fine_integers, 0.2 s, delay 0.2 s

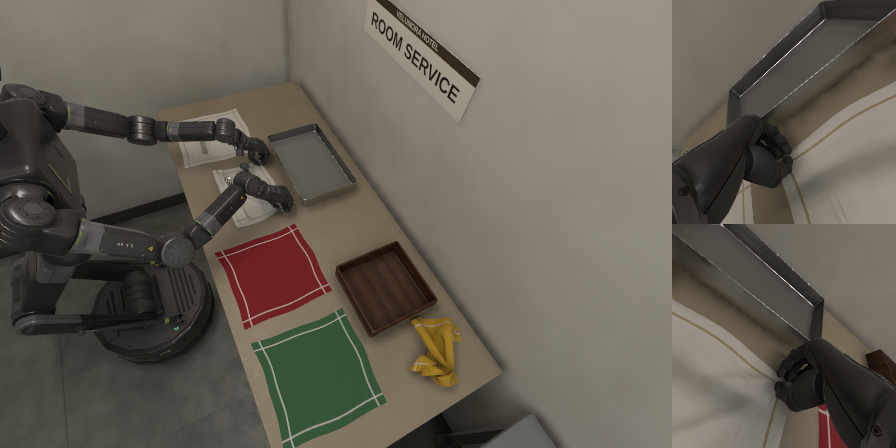R 644 -128 813, 1 0 -100, 100 0 1, 7, tips 16 39 122, 21 61 124, 4 62 124, -12 60 122, -27 62 110. L 650 113 813, 0 0 -100, -100 0 0, 3, tips 16 -41 121, 21 -58 123, 4 -61 123, -13 -60 122, -27 -62 109. Base. Camera 403 -901 1875, 31 47 -82, 89 -45 8
64380,-12760,81336,22230,22178,94,701,1584,3924,12186,2092,6060,12402,410,6189,12394,-1242,6009,12183,-2710,6193,10967,65040,11254,81281,-22182,22199,-54,333,1629,-4143,12057,2079,-5838,12334,393,-6114,12348,-1259,-6028,12168,-2738,-6227,10950,0,0,0

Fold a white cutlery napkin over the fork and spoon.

64007,-12833,80906,22243,22170,50,0,1884,6124,11186,2033,4676,11967,411,5456,12193,-1242,5773,12182,-2707,5973,10966,64663,11293,80930,-22195,22196,-13,0,1829,-6043,11157,2035,-4644,11967,394,-5476,12165,-1258,-5692,12167,-2739,-5892,10949,4,-10,-1
